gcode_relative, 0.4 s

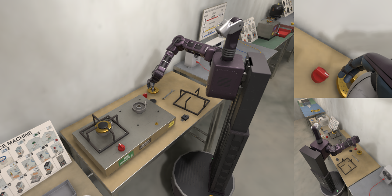R 524 -201 105, -3 2 -100, 67 -74 -3, 41, tips 13 13 104, 20 66 105, 5 67 105, -8 34 56, -18 33 50. Base. Camera 188 1077 1030, 22 -76 -61, -96 -28 0

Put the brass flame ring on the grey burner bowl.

G91 G1 X-11.4 Y-66.1 Z-35.1 A-4.4 B-3.8 C2.1 S41.8
